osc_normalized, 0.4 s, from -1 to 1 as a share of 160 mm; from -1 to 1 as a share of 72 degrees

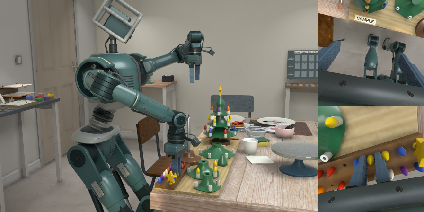R 422 -299 42, 0 0 -100, -8 -100 0, 16. L 370 219 345, 0 -1 -100, 1 -100 1, 110. Base. Camera 787 -1558 535, -32 93 -18, 95 32 -2

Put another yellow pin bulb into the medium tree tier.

[0.000, 0.000, 0.000, 0.000, 0.000, 0.000, 0.86, 0.000, 0.000, 0.000, 0.000, 0.000, 0.000, -1.00, 0.000, 0.000, 0.000]
